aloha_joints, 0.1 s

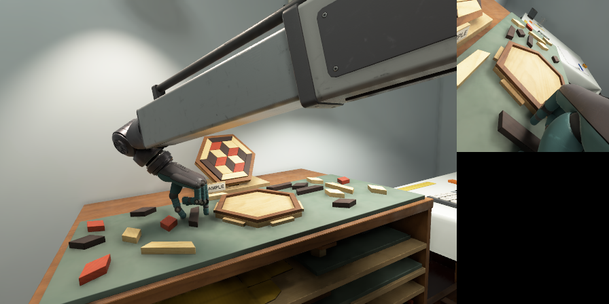R joints -15 79 294 -29 -107 133, 738 83 861, -2 -5 -100, -49 -87 5, 22, tips 15 19 122, 15 76 123, 6 36 87, -9 31 78, -18 32 71. Torso joints 700. Base. Camera 223 323 1077, 82 -56 -13, -57 -82 -6
[-0.261, 1.383, 0.294, -0.504, -1.873, 2.318, 0.24, 0.015, 0.019, 0.122, 0.015, 0.076, 0.123, 0.006, 0.036, 0.087, -0.009, 0.031, 0.078, -0.018, 0.032, 0.071, 0.700, 0.000, 0.000, 0.000]

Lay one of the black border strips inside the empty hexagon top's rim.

[-0.261, 1.374, 0.295, -0.502, -1.865, 2.323, 0.24, 0.015, 0.019, 0.122, 0.015, 0.076, 0.122, 0.006, 0.036, 0.087, -0.009, 0.031, 0.078, -0.018, 0.032, 0.071, 0.700, 0.000, 0.000, 0.000]
